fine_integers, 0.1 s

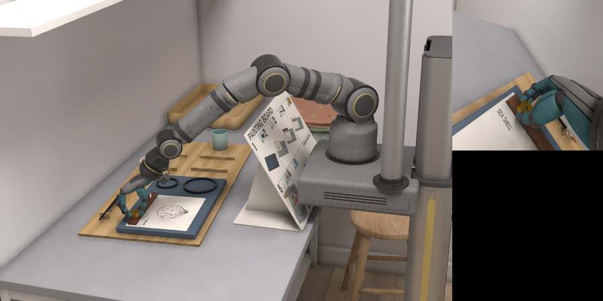R 590 307 54, -1 1 -100, 95 31 -1, 18, tips 10 24 104, 20 52 105, 6 57 105. Base. Camera -178 1725 885, 31 -87 -38, -95 -32 -4
58968,30718,5430,-18379,-25350,17,1769,1011,2422,10394,2007,5183,10458,626,5718,10503,0,0,0

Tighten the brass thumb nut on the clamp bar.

59159,30448,5558,-22192,-22240,61,246,1862,4527,9692,1811,4434,10209,473,4555,10100,4,-16,-5
